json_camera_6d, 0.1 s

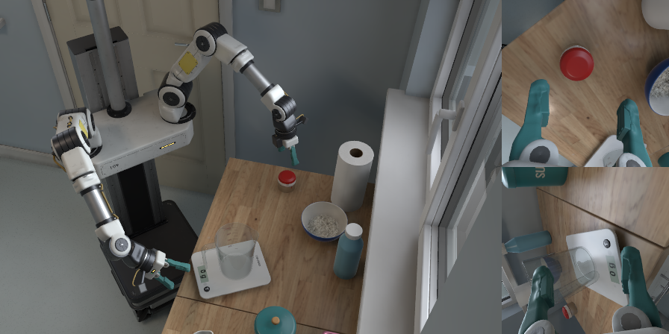R -206 309 1553, 80 48 36, -60 67 45, 72. L 124 -40 1828, 12 73 67, 47 55 -69, 72. Camera 1464, 0 -69 -73
{"right": {"position": [-0.206, 0.309, 1.553], "rotation": [0.024, 0.574, -0.819, -0.596, 0.666, 0.449], "gripper": 0.072}, "left": {"position": [0.124, -0.040, 1.828], "rotation": [0.874, -0.398, 0.278, 0.471, 0.553, -0.687], "gripper": 0.072}}

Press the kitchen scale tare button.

{"done": true}
